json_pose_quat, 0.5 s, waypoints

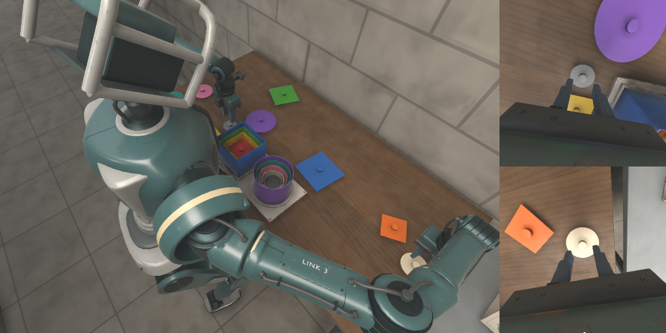R 520 -474 59, 0 0 -100, 16 -99 0, 37. L 316 276 62, 1 0 -100, 15 -99 0, 37. Base. Camera 30 -425 811, 26 50 -83, 87 -49 -2
{"right": {"position": [0.520, -0.474, 0.059], "rotation": [0.002, -0.997, -0.080, 0.001], "gripper": 0.037}, "left": {"position": [0.316, 0.276, 0.062], "rotation": [0.001, 0.997, 0.077, 0.003], "gripper": 0.037}, "base": [0.000, 0.000, 0.000]}

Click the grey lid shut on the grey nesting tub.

{"right": {"position": [0.520, -0.473, 0.059], "rotation": [0.001, -0.997, -0.081, 0.002], "gripper": 0.038}, "left": {"position": [0.317, 0.276, 0.029]}}
